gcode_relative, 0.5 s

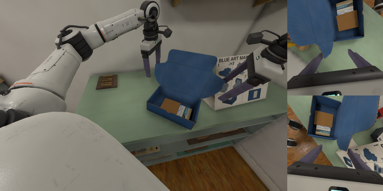R 623 -15 195, 15 29 -95, 97 13 19, 110. L 576 336 196, 19 -2 -98, -97 -12 -18, 110. Base. Head 39 42. Camera 135 52 461, 57 46 -68, 63 -78 0

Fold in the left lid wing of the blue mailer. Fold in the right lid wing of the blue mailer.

T1 G91 G1 X-0.7 Y2.2 Z-25.2 A6.0 B0.5 C-4.5 S64.6
T2 G91 G1 X-15.0 Y-5.5 Z-5.0 A-2.8 B-1.1 C15.5 S56.2
